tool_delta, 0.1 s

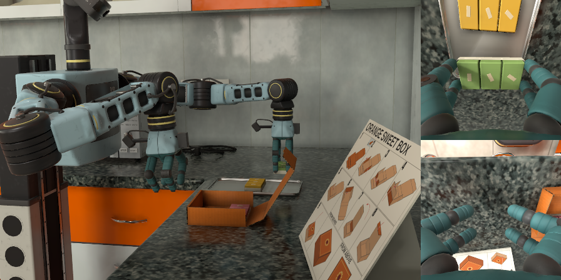R -95 301 1163, 7 100 -2, 23 0 97, 40, tips 19 -28 113, 19 28 113, -19 28 112, -19 -28 112. L 208 347 1621, 0 100 0, 18 0 98, 93, tips 19 54 131, 19 -55 131, -19 -55 132, -19 54 131. Base. Camera 1283, 0 16 99, 100 2 0

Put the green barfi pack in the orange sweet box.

R500500500500500500501t500500500i500501500m500501500r500500500 L499500498500500500485t500490501i500518502m500515502r500484502
